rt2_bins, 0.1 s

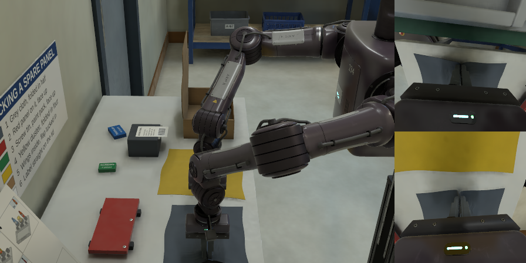R 483 -45 822, 0 0 -100, -100 -2 0, 3. L 479 162 822, 0 0 -100, 100 1 0, 3. Base. Camera 470 1065 1714, 3 -87 -50, -100 -4 0

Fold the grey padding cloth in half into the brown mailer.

0 128 127 140 128 127 127 255 128 128 141 128 127 128 255 128 128 128
